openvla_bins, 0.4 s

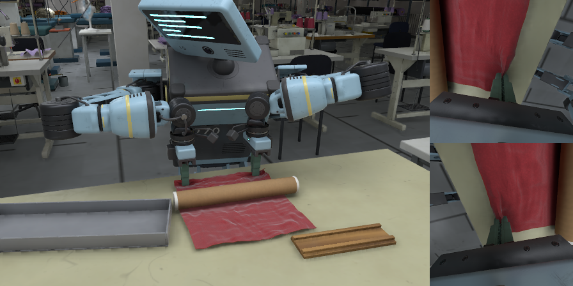R -87 109 1052, 2 92 38, 25 37 -89, 3. L 123 87 1105, 0 93 37, -25 -36 90, 2. Base. Camera 509, 0 -93 -37

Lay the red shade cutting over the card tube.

130 119 119 127 128 128 0 129 119 119 128 128 128 0 128 128 128
